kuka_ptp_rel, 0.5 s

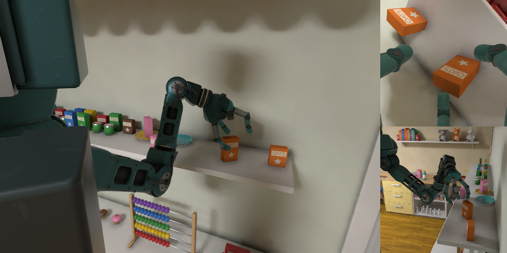R joints 51 49 109 -59 -96 -143, 284 -502 114, -5 -58 -81, 56 66 -51, 84, tips 0 -51 153, 43 25 153, -44 25 153. Torso joints 770. Camera -258 -117 353, 88 -37 -31, -38 -92 2

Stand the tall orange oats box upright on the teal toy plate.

PTP_REL {A1 -1.63, A2 -1.70, A3 -8.66, A4 -2.27, A5 3.58, A6 9.84}
GRIP(63.8)
SET_thumb({thumb_x 0.0, thumb_y 12.8, thumb_z 0.0})
SET_index({index_x -10.7, index_y -5.8, index_z 0.0})
SET_middle({middle_x 10.3, middle_y -6.6, middle_z 0.0})
